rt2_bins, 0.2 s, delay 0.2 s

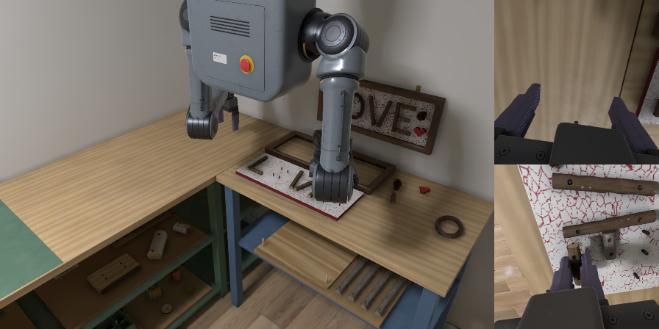R 196 -141 58, 0 0 -100, 100 -2 0, 15. L 285 390 129, 0 0 -100, -14 -99 0, 94. Base. Camera -830 -703 869, 64 57 -52, 65 -76 -2

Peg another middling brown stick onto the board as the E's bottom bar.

0 128 128 127 128 128 128 254 128 128 128 128 128 128 0 128 128 128
